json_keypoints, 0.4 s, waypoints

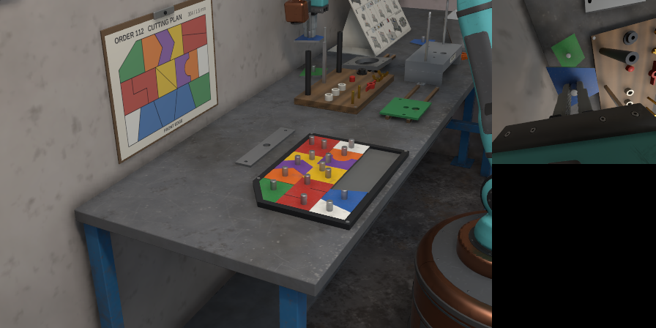R 726 -378 931, 0 -1 -100, -98 18 0, 13. Base. Camera 187 1612 1465, 33 -84 -44, -94 -35 -4
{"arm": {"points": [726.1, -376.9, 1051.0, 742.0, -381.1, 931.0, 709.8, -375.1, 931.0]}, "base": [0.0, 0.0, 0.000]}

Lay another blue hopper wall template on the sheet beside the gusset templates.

{"arm": {"points": [721.4, -223.8, 1101.7, 731.0, -225.6, 981.7, 711.4, -221.8, 981.7]}, "base": [-0.1, 0.0, 0.000]}
